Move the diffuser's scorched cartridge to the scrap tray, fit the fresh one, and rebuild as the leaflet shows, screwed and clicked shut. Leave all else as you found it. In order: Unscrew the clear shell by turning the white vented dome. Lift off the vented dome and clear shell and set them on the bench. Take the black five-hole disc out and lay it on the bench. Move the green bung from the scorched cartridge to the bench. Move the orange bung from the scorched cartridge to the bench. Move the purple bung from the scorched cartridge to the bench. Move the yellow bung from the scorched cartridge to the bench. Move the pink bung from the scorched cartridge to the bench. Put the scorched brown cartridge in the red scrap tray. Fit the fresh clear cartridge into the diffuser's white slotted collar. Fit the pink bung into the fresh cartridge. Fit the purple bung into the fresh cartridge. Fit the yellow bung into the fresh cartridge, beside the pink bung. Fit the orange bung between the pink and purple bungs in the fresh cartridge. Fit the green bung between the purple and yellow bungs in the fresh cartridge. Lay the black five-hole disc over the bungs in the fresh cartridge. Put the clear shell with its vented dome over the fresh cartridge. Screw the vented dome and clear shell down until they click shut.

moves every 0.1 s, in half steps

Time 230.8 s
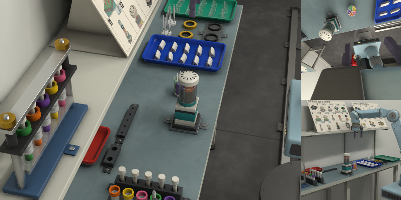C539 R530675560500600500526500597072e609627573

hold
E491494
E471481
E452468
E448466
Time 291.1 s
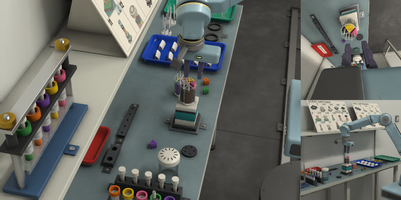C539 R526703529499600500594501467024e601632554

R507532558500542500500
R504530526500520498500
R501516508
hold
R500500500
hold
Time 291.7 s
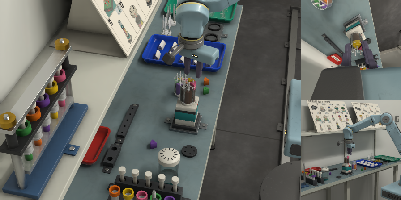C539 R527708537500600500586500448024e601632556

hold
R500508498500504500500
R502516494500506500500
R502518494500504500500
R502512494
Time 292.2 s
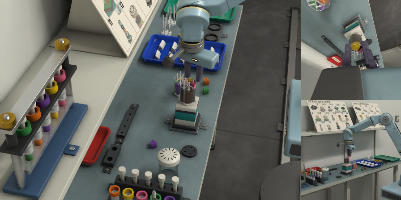C539 R527711536500600500584500446024e601632555

R500506496500502500500
hold
R500500500
R500500500500500500494
hold
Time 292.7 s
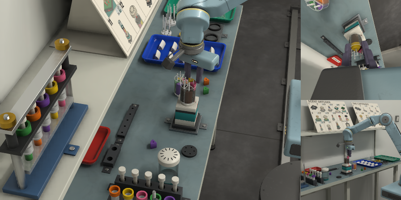C539 R527711535500600500584500445022e601632555

hold
R500500500500500500496
hold
hold
R500482500
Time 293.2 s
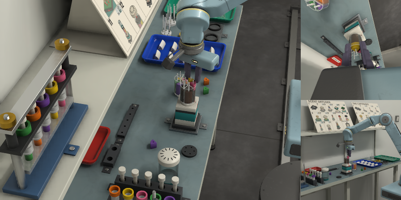C539 R527711535500600500584500445020e600633555

R500464500
R502448500
R500446494500494500500
R491460461500464500500
R482486425500432500500
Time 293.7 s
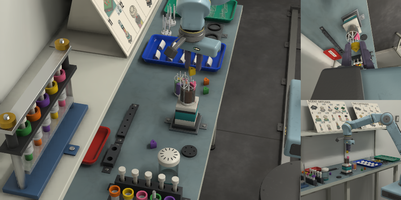C539 R526699530500600500592500461020e602632555

R473522406500410500500
R466550404500402500500
R461570411500402500500
R459582417500402500500
R458588429500404500500
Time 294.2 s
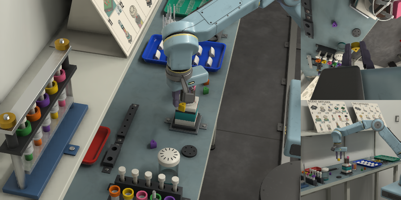C539 R516715506500600501587499548020e586644546

R459594437500402502500
R461600459498402502500e435568491
R465600483498406500500e440564505
R476584498500432500500e456548505
R490562499500464502500
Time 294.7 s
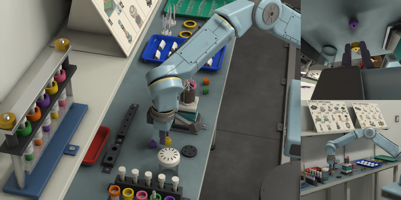C539 R508738498500600500532500595020e570661543

R498542500500486502500
R498534502
R500520500
R500506500
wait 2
R500502500500500500510
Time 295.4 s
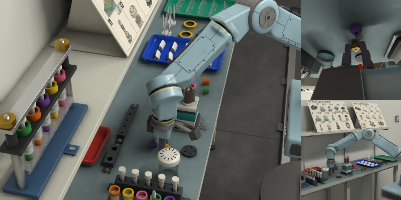C539 R508745498500600500526500597020e568664543

R500502500500500500504
R498492500
R496472498
R500452498500482500500
R508442501500452500500
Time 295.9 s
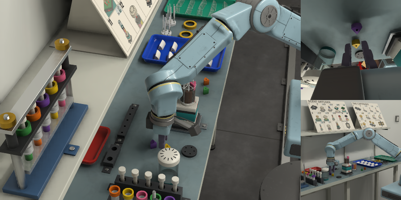C539 R507740498500600500521500598024e569662543

R516440505500424500500
R523444508500406500500
R529446510500398500500
R533446515500398500500
R536446519500398500500
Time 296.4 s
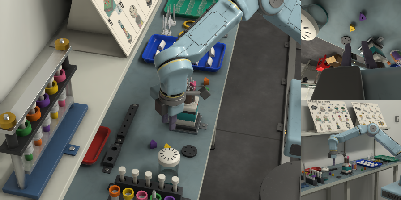C539 R514725500499600500441500580024e574653551

R538446523500396500500
R536448527500396500500e524466548
R535450533502400500500e524470548
R533452538500402500500
R533454540500404500500
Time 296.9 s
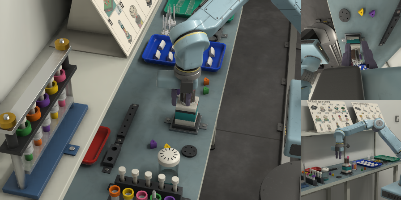C539 R524711508499600500400499499024e582644563

R530458546500404500500
R528464550500406500500
R526472552500406500500
R523486560500404500500
R521502565500406500500
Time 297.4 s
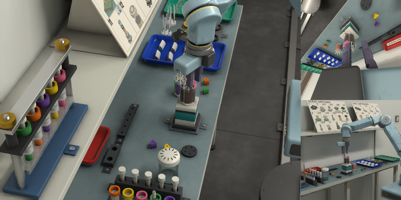C539 R530703520499600500432499427024e590637576

R516520555500426500500
R511532535502454500500
R503526516502478498500
R500510504500492498500
hold
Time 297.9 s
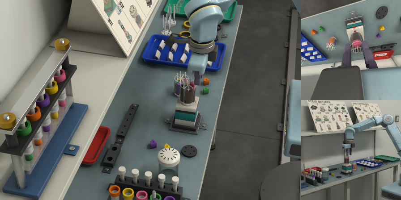C539 R533708531500600500474500403024e592637583

hold
hold
R496510498500502500500e490506507
R494518496
R492520497500502500500
